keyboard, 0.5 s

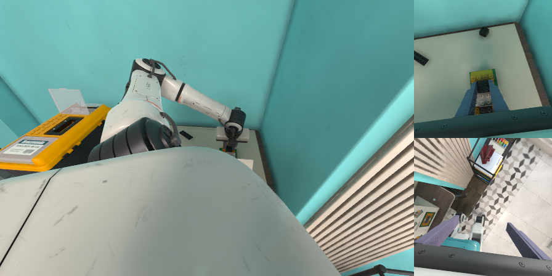R 303 188 -145, 0 100 0, 29 0 -96, 128. L 110 518 554, 5 89 45, 99 0 -11, 30. Base. Head 73 40. Camera 607, 0 64 77, 100 0 0

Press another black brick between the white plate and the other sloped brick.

L> a1 f12 x30
